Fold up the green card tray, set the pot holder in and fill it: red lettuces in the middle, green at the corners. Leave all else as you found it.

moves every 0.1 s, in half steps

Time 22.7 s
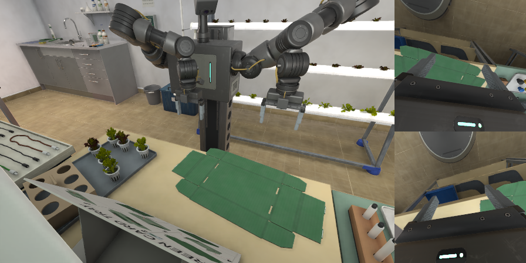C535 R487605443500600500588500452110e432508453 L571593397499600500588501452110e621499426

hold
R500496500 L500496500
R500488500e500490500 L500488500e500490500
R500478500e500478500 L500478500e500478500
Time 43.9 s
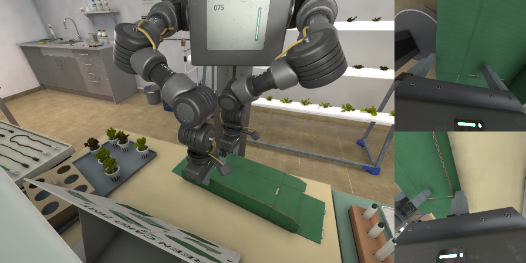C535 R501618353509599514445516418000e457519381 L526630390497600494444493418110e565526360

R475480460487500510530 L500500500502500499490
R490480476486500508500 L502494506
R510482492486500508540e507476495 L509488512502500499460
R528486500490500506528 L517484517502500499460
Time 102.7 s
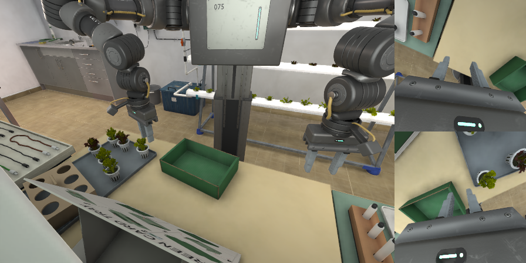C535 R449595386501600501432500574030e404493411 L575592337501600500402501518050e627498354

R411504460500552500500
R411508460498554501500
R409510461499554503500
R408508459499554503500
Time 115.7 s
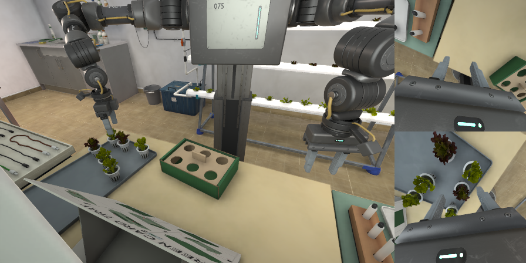C535 R408599414500600500485500599074e381501460 L575592337501600500402501518050e627498354

R512510504
R524524506e499516492
R527540504
R523552504498500501497
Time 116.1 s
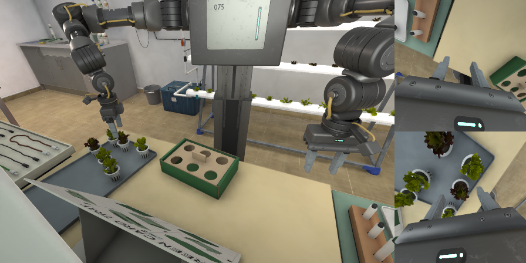C535 R412606415499600500486499599074e381504457 L575592337501600500402501518050e627498354

R513560501
R505564502
R500556500499500498497
R500542500
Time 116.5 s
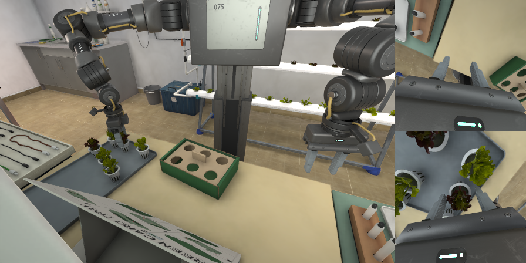C535 R413618416500600500486500599068e382510453 L575592337501600500402501518050e628498354

R500524500
hold
hold
R500498500500500500497
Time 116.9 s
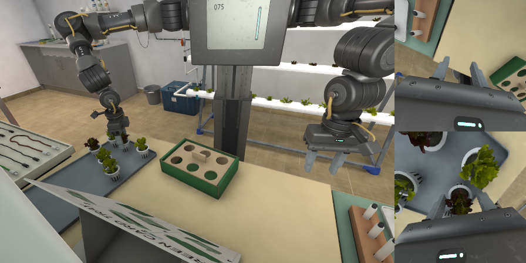C535 R413620416500600500485500599065e382512452 L575592337501600500402501518050e628498354

R500500500
R500500500500500500497
hold
R500500500500500500497
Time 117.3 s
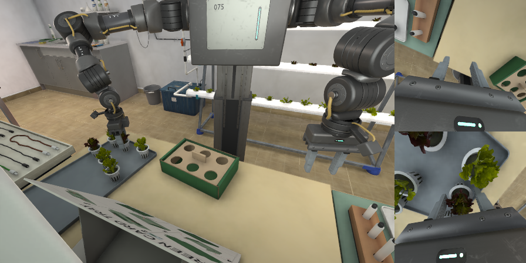C535 R413620415500600500485500599059e382512452 L575592337501600500402501518050e628498354

hold
R501500502500500500497
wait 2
R500498500500500500497
hold
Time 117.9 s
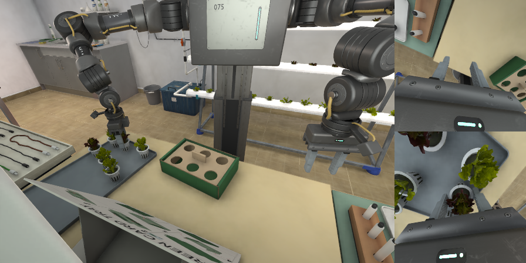C535 R413620416500600500485500599057e382512452 L575592337501600500402501518050e628498354

hold
hold
R502472499
R502442499
R500412500
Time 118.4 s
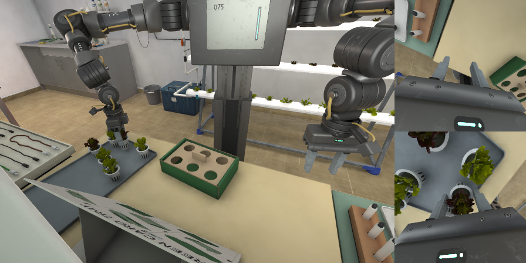C535 R413614415500600500485500599057e382509455 L575592337501600500402501518050e628498354

R501396502
R508394499500498500500
R519406494500494500500
R548436485501488502500
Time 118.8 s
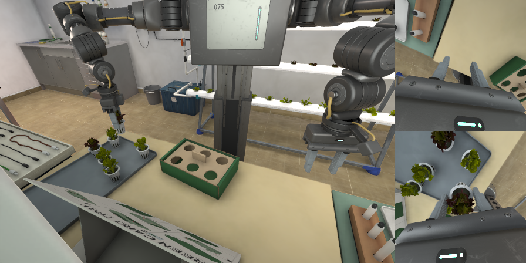C535 R415593415500600499484501599057e381502460 L575592337501600500402501518050e627498354

R578466475503480501500
R600488469502472499500e531482389
R608496468502470499500e543482375
R610500467500470500500e557474367
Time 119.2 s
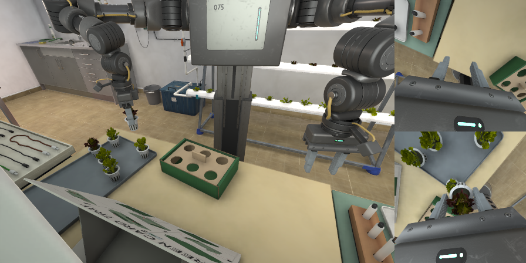C535 R434589409500600500466500594057e386498439 L575592337501600500402501518050e628498354

R612500468500470500500e572474363
R610498469500470500500e582482372
R610498469500472500500e589490383
R610500467499472498500e592494396
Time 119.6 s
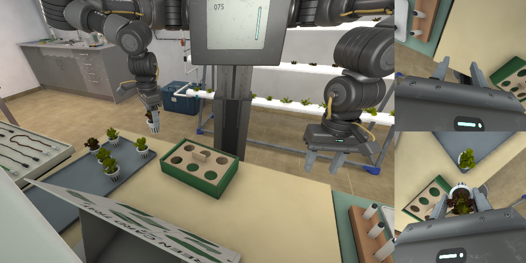C535 R457589402499600500447500585057e404494411 L575592337501600500402501518050e627498354

R610500467501470497500
R608500470502470499500
R608498468500470500500
R610498467500470500500
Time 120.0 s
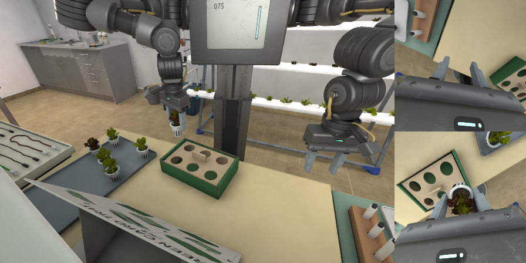C535 R480589395499600500430500571057e426494393 L575592337501600500402501518050e627498354

R608498468499472498500
R591500474499476498500
R570500481500480500500e569498474
R540500488500488500500e546494486
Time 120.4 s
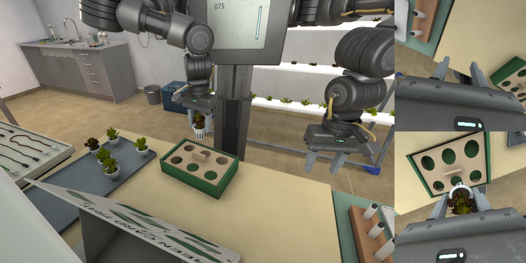C535 R499589390499600500418499557057e445494384 L576592337501600500402501518050e627498354

R517498495
R504498499
R500500500499500498500
hold
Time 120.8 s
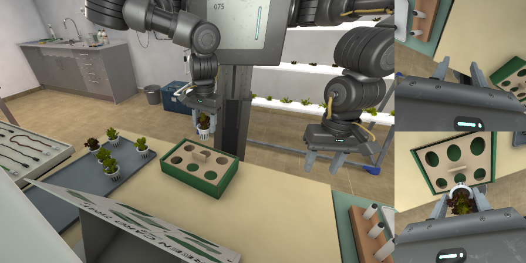C535 R502588389500600500417500556057e448494383 L575592337501600500402501518050e627498354

hold
R501520497
R502540495
R502558495
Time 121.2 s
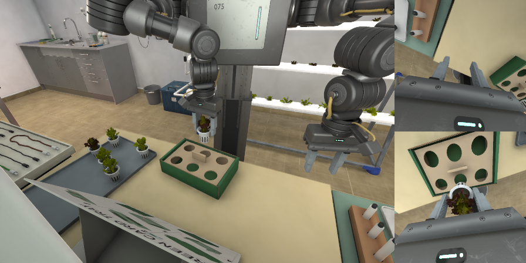C535 R502593388500600500417500556057e448497383 L576592337501600500402501518050e627498354

R499566498
R498574501
R500574500498500501500
R501570502
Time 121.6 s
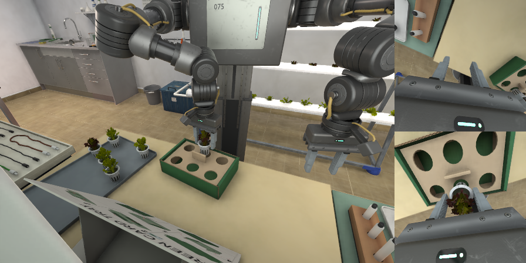C535 R502608388500600500417500556057e449510382 L575592337501600500402501518050e627498354

R501560502
R500540500e505528502
R500522500500500500509
R500508500
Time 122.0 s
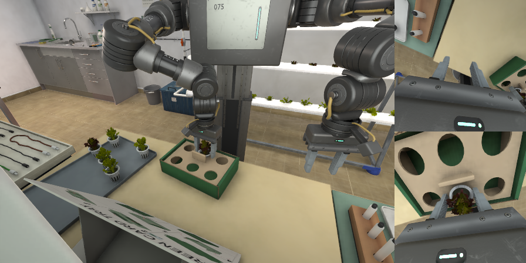C535 R502617388499600500417500556057e450517383 L575592337501600500402501518050e627498354

hold
R500504500
hold
hold
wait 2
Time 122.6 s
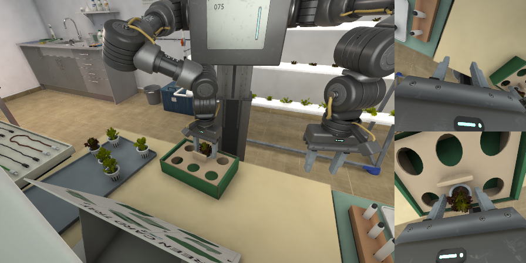C535 R502617388500600500417500556066e450517383 L575592337501600500402501518050e627498354

R500476500
R498446501500500500508
R487422501
R472420505
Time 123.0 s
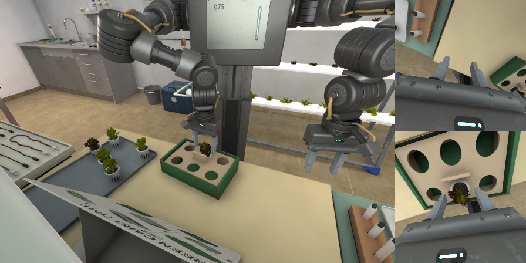C535 R501607388500600500417500556068e448510383 L575592337501600500402501518050e627498354

R438446507
R409474510e412470533
R389494512e394484547
R382500513e388488560
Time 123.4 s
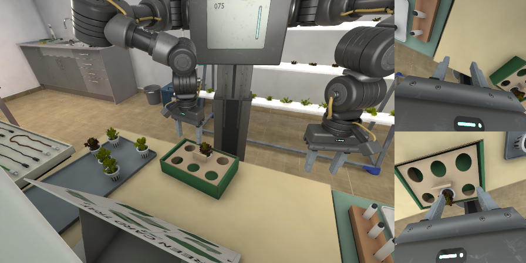C535 R485599390500600500417500556074e431502389 L575592337501600500402501518050e627497354

R381502515e388494571
R387498513e397490576
R387496513
R384498512
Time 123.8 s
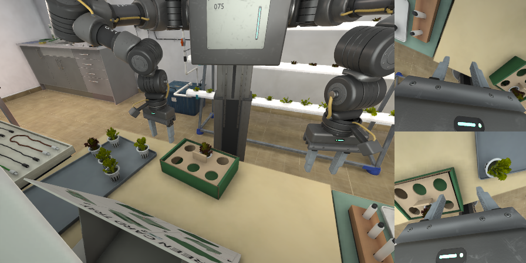C535 R460599393500600500417500556074e409500405 L575591337501600500402501518050e627497354

R383502514
R382500513
R382500513
R385500514500498500500e448492592
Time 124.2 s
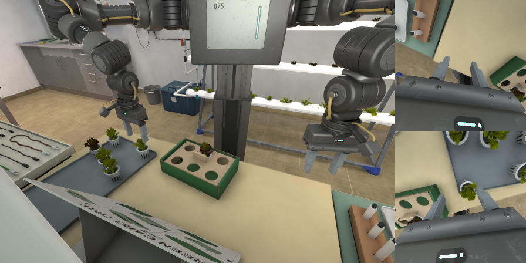C535 R435600396500600500417500556074e392500426 L575592337501600500402501518050e627498354

R385498514
R387498513
R384498512e471516578
R384500512e476512570
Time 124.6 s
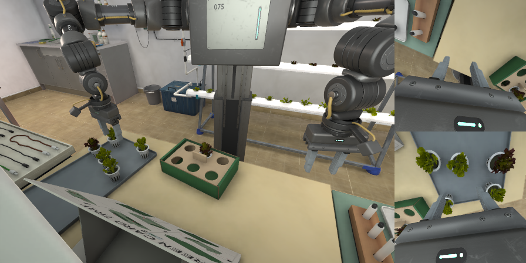C535 R411599398500600500416500555074e384500444 L575592337501600500402501518050e628498354

R383500514
R389498512
R403500511
R425498506
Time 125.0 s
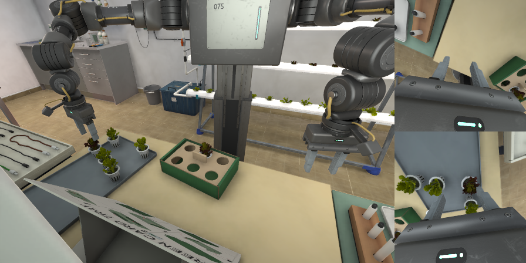C535 R388599401501600500416501555074e382501455 L575592337501600500402501518050e627498354

R457500504
R481500501
hold
R500498500
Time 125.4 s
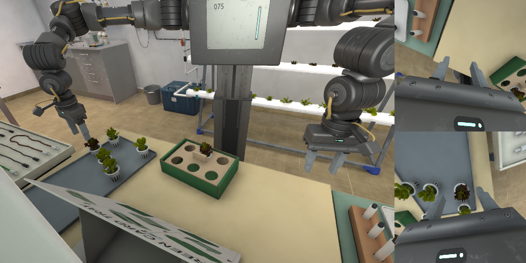C535 R382599402500600500416500555074e381502456 L575592337501600500402501518050e627498354

hold
hold
R509510512500504500497
R517522521500510500500
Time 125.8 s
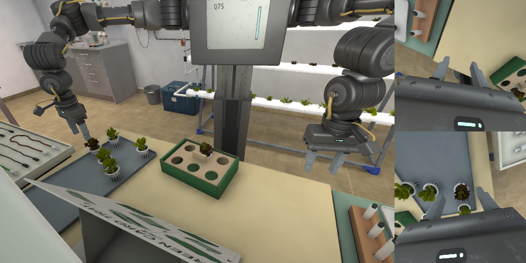C535 R382600402500600500417500556074e381502456 L575592337501600500402501518050e627498354

R519536527500512500500
R518548523500510500497
R510560513500506500500
R503564503498504501497
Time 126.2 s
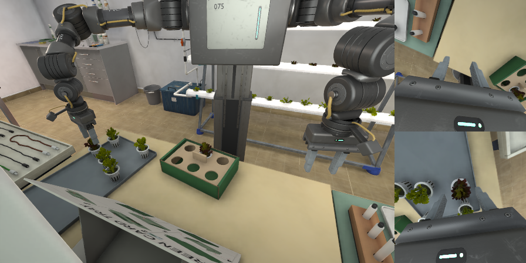C535 R385610407500600500421500561069e381506457 L575592337501600500402501518050e627498354

R499556498
R500544500500500500497
R500524500
R501508502500500500497
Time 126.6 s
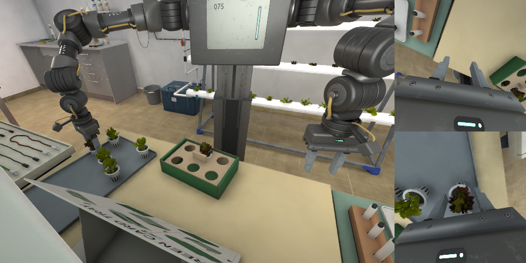C535 R385619407500600500421500562063e382510454 L575592337501600500402501518050e627498354

hold
R500498500500500500497
hold
R500500500500500500497
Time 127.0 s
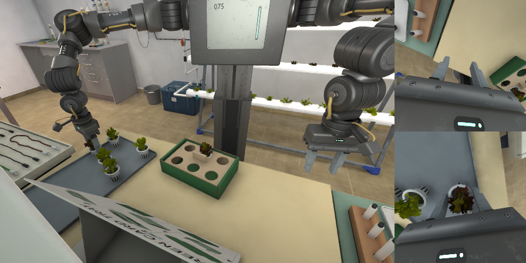C535 R385619407500600500422500562057e382510454 L575592337501600500402501518050e627498354

hold
R500500500500500500497
hold
hold
hold
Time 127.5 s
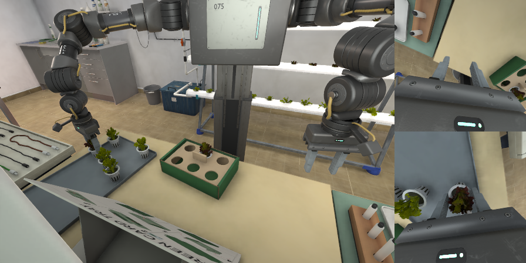C535 R385619407500600500422500562053e382510454 L575592337501600500402501518050e627498354

R500472500
R500442500
R501416502
R503402501
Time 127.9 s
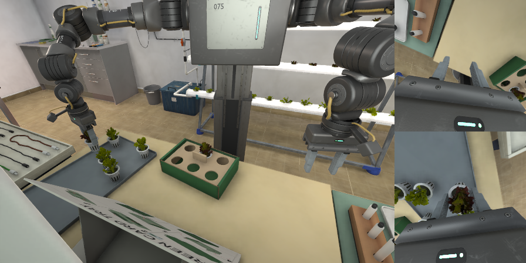C535 R385606407500600500422500562053e381506458 L575592337501600500402501518050e627498354

R508398499
R517408495
R543436485
R572466476500498500500
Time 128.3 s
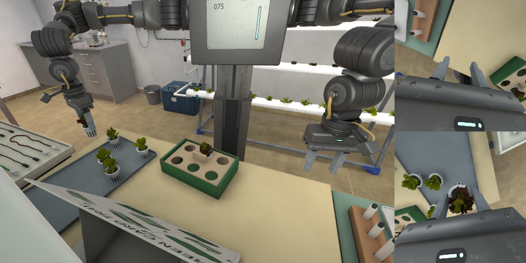C535 R392590405500600499422500562053e380501461 L575592337501600500402501518050e627498354

R592488467
R601496466502498499500
R604500465502498499500e518488422
R604500465500498500500
